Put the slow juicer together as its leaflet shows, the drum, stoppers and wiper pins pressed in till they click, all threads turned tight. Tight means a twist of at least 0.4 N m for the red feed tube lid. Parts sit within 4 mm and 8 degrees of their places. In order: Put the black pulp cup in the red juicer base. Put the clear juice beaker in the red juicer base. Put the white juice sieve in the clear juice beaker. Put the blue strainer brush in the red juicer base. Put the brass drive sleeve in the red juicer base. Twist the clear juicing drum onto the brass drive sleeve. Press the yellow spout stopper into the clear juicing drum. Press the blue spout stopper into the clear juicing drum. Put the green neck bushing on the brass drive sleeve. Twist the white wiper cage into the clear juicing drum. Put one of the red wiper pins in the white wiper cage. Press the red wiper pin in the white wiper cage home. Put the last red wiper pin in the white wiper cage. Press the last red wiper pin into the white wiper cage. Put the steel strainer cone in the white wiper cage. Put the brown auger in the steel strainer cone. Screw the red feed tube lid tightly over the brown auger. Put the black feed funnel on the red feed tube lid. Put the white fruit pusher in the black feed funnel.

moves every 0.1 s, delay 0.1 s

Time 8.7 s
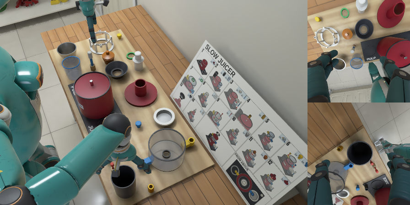C551 R476715355498600500400498505126t500425645i512574646m488574646e439634294 L432688501500600500514500401102t500561646i512441647m488441647e369640537

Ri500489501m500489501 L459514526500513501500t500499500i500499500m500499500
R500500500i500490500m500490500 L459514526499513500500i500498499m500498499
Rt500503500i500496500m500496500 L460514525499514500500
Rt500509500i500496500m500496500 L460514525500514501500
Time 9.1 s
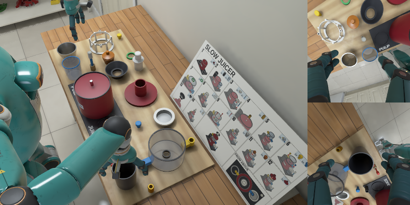C551 R476716355499600500400499505113t500431646i512561647m488561647e440634294 L414694512500600500493500400100t500559646i512442647m488442647e347641543

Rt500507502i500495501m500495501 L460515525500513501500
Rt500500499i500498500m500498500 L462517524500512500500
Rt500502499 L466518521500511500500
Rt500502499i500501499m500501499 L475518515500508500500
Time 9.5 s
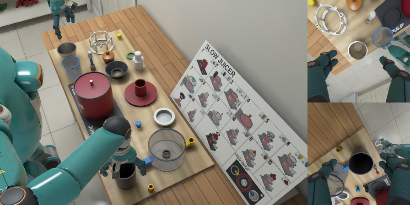C551 R476716355499600500400499505104t500437646i512559647m488559647e439634294 L395702523500600500473500404102t500560646i512441646m488441646e326638542

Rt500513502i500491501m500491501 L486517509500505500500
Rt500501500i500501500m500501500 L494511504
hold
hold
